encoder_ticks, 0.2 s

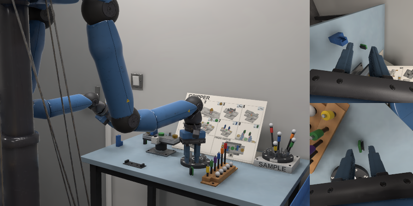R joints 3 9 90 0 -98 -65, 491 -239 65, 0 0 -100, -88 48 0, 30. L joints 0 -21 115 -12 -45 -92, 473 251 125, 76 15 -64, 65 -18 74, 34. Torso joints 817. Base. Camera -533 -1157 549, 65 73 -18, 75 -66 1
2084,2147,3071,2047,928,1313,30,2051,1810,3362,1908,1534,1004,34,817,0,0,2048

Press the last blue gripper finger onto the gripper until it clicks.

2084,2147,3071,2047,928,1312,30,2041,1805,3341,1869,1555,790,34,817,0,0,2048
